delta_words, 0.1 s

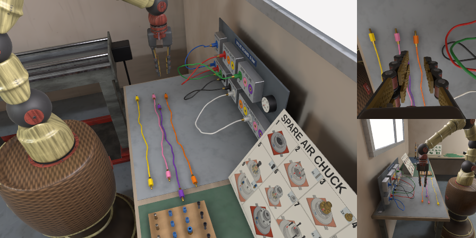R -116 572 969, -4 100 7, 99 3 10, 27. Base. Camera 1506, -6 66 75, 100 9 0

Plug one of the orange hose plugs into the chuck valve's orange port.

R left 3 down 53 away 4 ccw 1 tipright 1 B500500500
